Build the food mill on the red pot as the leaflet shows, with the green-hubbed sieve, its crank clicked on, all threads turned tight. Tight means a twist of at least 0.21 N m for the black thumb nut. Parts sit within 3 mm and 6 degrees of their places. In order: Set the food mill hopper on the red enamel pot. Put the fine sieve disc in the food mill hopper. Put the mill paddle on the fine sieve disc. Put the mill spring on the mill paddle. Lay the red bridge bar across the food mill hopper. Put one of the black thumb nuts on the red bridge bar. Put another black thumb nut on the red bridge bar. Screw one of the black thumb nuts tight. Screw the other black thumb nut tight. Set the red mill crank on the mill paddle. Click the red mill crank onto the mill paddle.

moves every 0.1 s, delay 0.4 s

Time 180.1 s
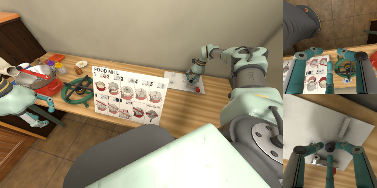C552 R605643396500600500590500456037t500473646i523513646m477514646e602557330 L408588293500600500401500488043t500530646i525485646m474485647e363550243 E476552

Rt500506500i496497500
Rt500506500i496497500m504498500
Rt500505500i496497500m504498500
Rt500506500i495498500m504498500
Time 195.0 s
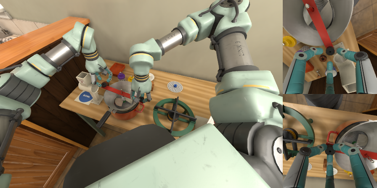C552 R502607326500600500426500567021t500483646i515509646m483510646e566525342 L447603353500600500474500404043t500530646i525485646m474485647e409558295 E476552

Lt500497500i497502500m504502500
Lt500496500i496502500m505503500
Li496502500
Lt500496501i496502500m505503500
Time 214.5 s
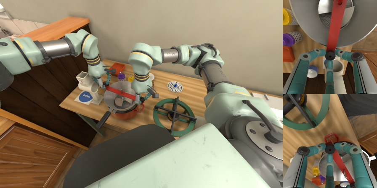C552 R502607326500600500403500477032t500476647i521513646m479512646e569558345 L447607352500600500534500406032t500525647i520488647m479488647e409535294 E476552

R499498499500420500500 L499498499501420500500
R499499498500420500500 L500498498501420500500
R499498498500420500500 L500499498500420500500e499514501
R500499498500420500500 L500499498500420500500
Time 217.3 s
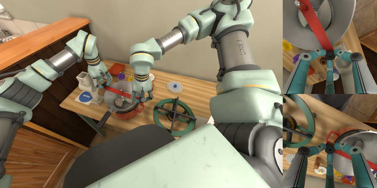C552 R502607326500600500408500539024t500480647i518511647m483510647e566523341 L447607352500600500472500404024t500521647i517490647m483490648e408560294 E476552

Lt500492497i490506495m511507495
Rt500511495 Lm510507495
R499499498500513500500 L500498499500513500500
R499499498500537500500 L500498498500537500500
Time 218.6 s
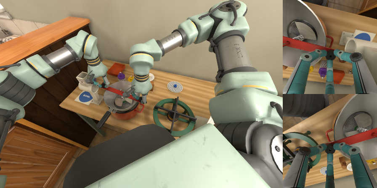C552 R502607326500600500496500600021t500482646i517510646m485510646e567528343 L447607352500600500401500485021t500520646i515491646m484490647e407552294 E476552

R500499498500585500500 L499498499501585500500i487509493e503491502
R500499498500585500500 L499498499500584500500
R500499499500584500500 L499498499500584500500
R500499499500584499500 L499498498500585500500
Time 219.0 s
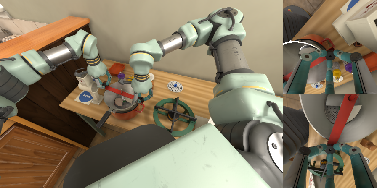C552 R502607326500600500575500566021t500481646i517510646m485509646e568533343 L447607352500600500426500567021t500520646i515491646m485490646e407547294 E476552

R500498499500585499500 L499498498500585500500
R500498498500585499500 L500498499500585499500
R500498498500585500500m512490493 L500499499500585500500
R500499498500585500500e500519501 L500498499500585500500
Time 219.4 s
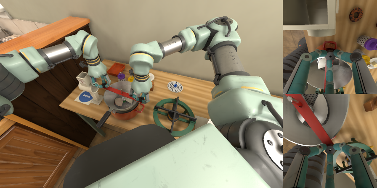C552 R502607326500600500599500484021t500481646i517509646m485509646e569539344 L447607352500600499506501600021t500520646i515491646m485490647e407544294 E476552

R500499499501585500500 L500498498500585500500
R500499499500584499500 L500498498500585500500
R500499499500584499500 L500498498500585499500
R499499499500584500500 L500498498500585500500
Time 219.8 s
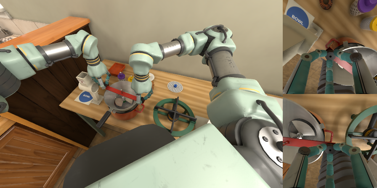C552 R502607326500600499549500413021t500481646i517510646m484509646e570545344 L447607352500600500582501558021t500520646i515491646m485490646e408540294 E476552

R499498498500585500500 L500499498500585500500
R499498498501585500500t500505498i493497497m507495497 L500499498500585500500t500494498i493504497m507504497
R499499498500585500500t500501500i499500500m500500501 L500499498500585500500t500501500i499500500m500501500e503499501
R499499498500573500500t500499500i501501500m499501500 L500498498500573500500t500502500i501499500m499499500
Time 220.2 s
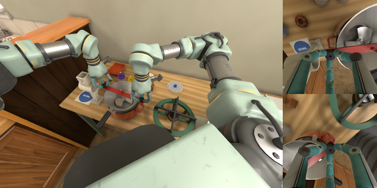C552 R502607326500600500463500407021t500481646i517510646m484509646e569551345 L447607352500600500596500473021t500520646i515491646m485490646e409537294 E476552

R499499499500552500500t500498500i502502500m498501500 L500499498500552500500t500503500i503499500m498499500
R499499499500517500500t500497499i503503499m497502499 L499499498500517500500t500503500i504499500m497498500
R500499499500479500500t500496500i503502500m496501500 L500499498500479500500t500504500i506499500m495497500
R500499498500448500500t500497500i501501500m496502500 L500499498500449500500
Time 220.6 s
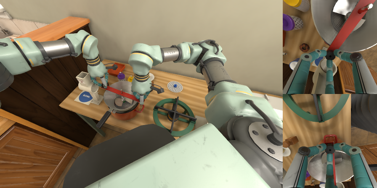C552 R502607326500600500405500469024t500480647i518510646m483510647e568558345 L447607352500600500540501409024t500521646i515489647m483490647e409535293 E476552

R500498498500431500500t500498500i501500501 L500498498500431500500t500501500m497499500
R500498498500423500500 L500498498500424500500
R500498499500421500500t500499500i501500501m499501500 L499498498500422500500
R500499499500421500500 L499499498500421500500
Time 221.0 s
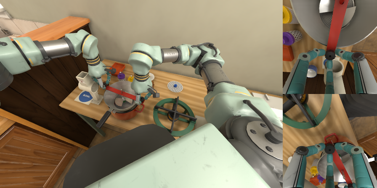C552 R502607326500600500405500469032t500476646i521513646m480511647e569558345 L447607352500600500541500409033t500526646i521488647m479487647e409535294 E476552

R500499499500421500500 L499499498500421500500
R499499498500420500500 L499499498501421500500e498512501
R499498498501420500500 L499498498501421500500
R499498498501420500500 L499499498500421500500
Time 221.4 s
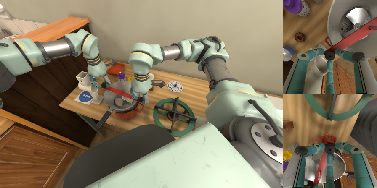C552 R502607326500600500458500409034t500475646i522513647m478513647e569551345 L447607352500600500594500466035t500525646i522487647m478487647e409536294 E476552

R500499498500420500500 L499498498500421500500
R500499499500420500500 L500499498500421500500
R500499499500420500500 L500499498500421500500
R500498499500420500500 L500499498500421500500
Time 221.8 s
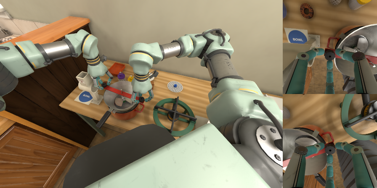C552 R502607326500600500539500408035t500475646i522513647m478513647e569545345 L447607352500600500588500547035t500525646i522487647m478487647e408539294 E476552

R500498498500420500500e497480498 L499498498500421500500e500514501
R499498498500420500500 L499498498500421500500
R499498498500420500500 L500499498500421500500
R499499498500421500500 L500498498500421500500
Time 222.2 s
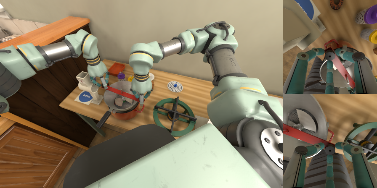C552 R502607326500600500595500468035t500475646i522513647m478513647e569540344 L447607352500600499525501597035t500525646i522487647m478487647e407542294 E476552

R500499499500421500500 L500499498500421500500
R500499499500420500500 L500499498500421501500
R500499499500420500500 L500499498500421501500
R500498499500420500500 L500499498500421500500e502518501
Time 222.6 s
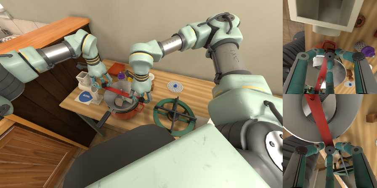C552 R502607326500600500587500550035t500475646i522513647m478513647e568534344 L447607352501600500445501584035t500525646i522487647m478487647e407546294 E476552

R500498498500420500500 L500498498500421500500
R500498498500420500500 L500498498500421500500
R499499498500420500500 L499499498500421500500
R499499498500420500500t500504501i495497500m505497500 L500499498500421500500t500495500i495503499m505503499
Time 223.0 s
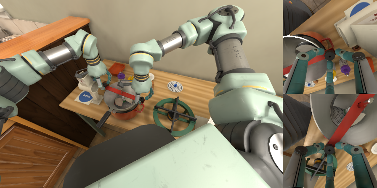C552 R502607326500600500521500598035t500475646i522513647m478513647e567529343 L447607352500600500401500516035t500525646i522487647m478487647e406549294 E476552

R499499499500420500500 L499499498500421500500
R500499499500434500500t500505500i495497500 L500499498500434500500t500495500i495503500m505503500
R500499499500460500500t500506500i495497500m505497500 L500498499500459500500t500495500i496502500m504503500
R500499499500483500500t500504500i499499500m505497500 L500499499500482500500t500495500i500499500m501501500
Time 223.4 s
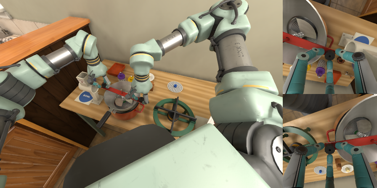C552 R502607326500600500441500581033t500475647i521512647m478512647e566525342 L447607352500600500422500437033t500524646i521488647m479487647e407555294 E476552

Rt500503499i497498499m503499499 Lt500499500i498500499m502501499
Rt500507496i492495495m508496495 L499499498t500496498i492504497m507504497
Rt500509496i488493494m511494494 L499499498500501500500t500492496i487507494m511508494
Rt500508496i489494494 Lt500489494i485509492m514510492
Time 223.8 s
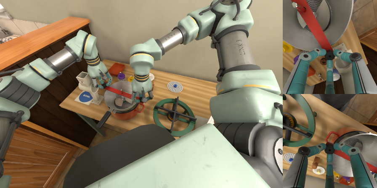C552 R502607326500600500407500538024t500480648i517510648m483510648e566523341 L447607352500600500467500406024t500519647i518490647m483489647e408558294 E476552

Ri490494495 Li486508493m513509493
Lt500490495
R500498498501512500500t500512495i485491492m515491492 L500498498501512500500t500485493i481512489m519512489
R500498498500534500500t500515493i482490489m519490489 L500498499501534500500t500482491i478514486m522514486
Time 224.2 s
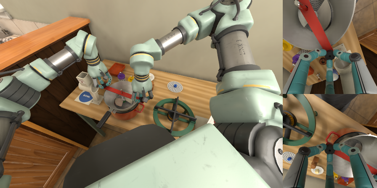C552 R502608326500600500407500537022t500481647i516509647m483509647e566523341 L447607352500600500467500406022t500518646i516491646m484490646e407558294 E476552

R500498498500556500500i481489489m519489489e500506501 L500498499500556500500i477514486m523514486
R499498498500570500500t500515493i480490489 L500498499500570500500
R499498498500576500500i479490488m519487488 L499498498500576500500i478514486
R500498498500578500500e501509502 L499498498500578500500e500488501
R500498498500578500500t500516492m520486487e502515503 L499498498500579500500
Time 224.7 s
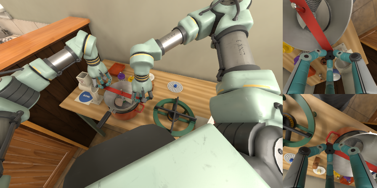C552 R502608326500600500415500553021t500482646i516509646m484510646e566524341 L447607352500600500451500413021t500518646i516491646m484491646e407556294 E476552

R500498498500578500500i478490487 L499498499500579500500
R500498498500578500500t500517491i476489486m522485486 L499498498500579500500
R500498498500579500500t500518491i475489485m523485485 L500498499500579500500
R500498499500579500500 L500498498500579500500
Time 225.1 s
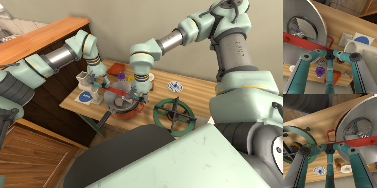C552 R502607326500600500477500597021t500482646i516508646m484510646e567526342 L447607352500600500404500473021t500518646i516491646m484491646e407552294 E476552

R500498499500579500500 L500498498500579499500
R500498499500579500500 L499498498500579499500
R500498498500579500500 L499498498500579499500
R500498498500579500500 L500498498500579500500
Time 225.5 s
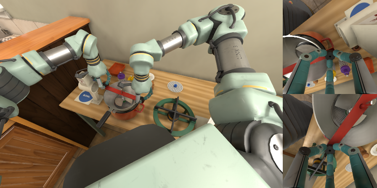C552 R502607326500600500556500583020t500482646i516508646m484510646e568532343 L447607352500600500416500554021t500518646i516491646m484491646e407547294 E476552

R500498498500578500500 L500498498501579500500
R500498498500578499500 L500498498501574500500
R499498498500578499500 L500498498500566500500t500481490i479515486
R499498498500574500500 L500498498500558500500
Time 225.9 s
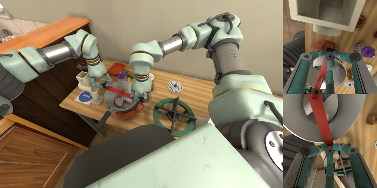C552 R502607326500600500599500514020t500482646i516508646m484510646e569537344 L447607352500600499483501598020t500518646i516491646m484491646e407543293 E476552

R499498498500566500500i475490485m523484484 L500498498500553500500
R499498499501558500500 L500498498500551500500
R499498499500553500500 L500498498500550500500
R499498499500551500500e498509500 L500498498500542500500
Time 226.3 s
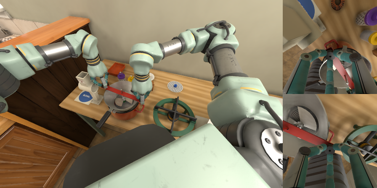C552 R502607326500600499578500437020t500482646i516509646m484510646e569543344 L447607352500600500556500583020t500518646i516491646m484491646e408540294 E476552

R499498499500550500500 L499498498500528500500
R499498499500542500500 L500498497
R499498499500528500500
hold
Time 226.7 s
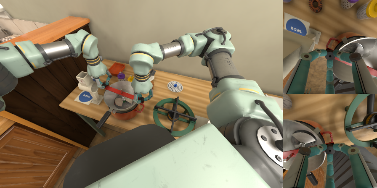C552 R502607326500600500526500403020t500482646i516509646m484510646e570547345 L447607352499600500591501542020t500518646i516492646m484491646e408538294 E476552

Ri474492485m522482484
hold
hold
hold
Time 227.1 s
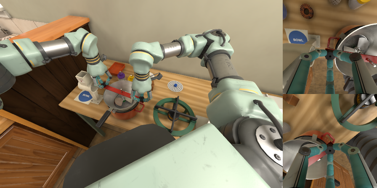C552 R502606326500600499485499401020t500482646i516508646m485511646e570548345 L447606352499600500597501526020t500518646i516491646m484491646e408536293 E476552

R499498498501510500500 L500498497500513500500
R499498498501519500500i473493485 L500498497500526500500
R499498498501528500500 L500498498500538500500
R499498499500531500500 L500498498500543500500
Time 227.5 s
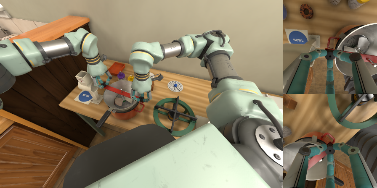C552 R502606326500600499482499402020t500482646i516508646m485511646e570548345 L447606352499600500597501525021t500518646i516491646m484491646e408536293 E476552

R499498499500533500500 L500498498500544499500i480516486m524512485
R499498499500532500500i472494485m521481484 L500498497500543499500
R499498499500524500500 L500498497500532500500i482517487m526510485
Ri471496485m520479484
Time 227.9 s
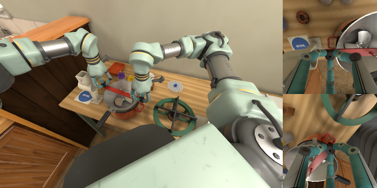C552 R502606326500600500460500408020t500482646i516508646m485511646e569549345 L447606352499600500600501494020t500518646i515491646m483492646e409536293 E476552

L499498497500509500500
Li484517487m527509484
Ri470497484m519478484
Lt499482490m528508484
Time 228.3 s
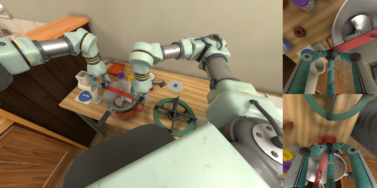C552 R502606326500600500437500422020t500483646i517507646m486512646e569552345 L447606352500600500591500459020t500518646i514491646m481493647e409534293 E476552

hold
hold
R499498499501495500500t500516491i470498484m519477483 L500498498500493500500
R499498499501490500500 L500498498500485500500
